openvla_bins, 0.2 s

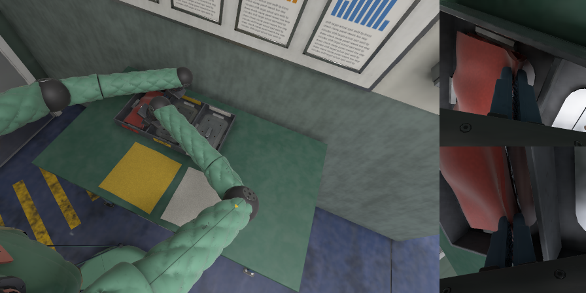R -358 -113 1068, -56 22 80, 73 59 35, 4. L -281 -264 1166, -57 23 79, 73 59 35, 4. Base. Camera 1735, 10 -50 -86

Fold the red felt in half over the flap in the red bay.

126 127 127 128 129 128 51 127 127 127 129 127 128 51 128 128 128
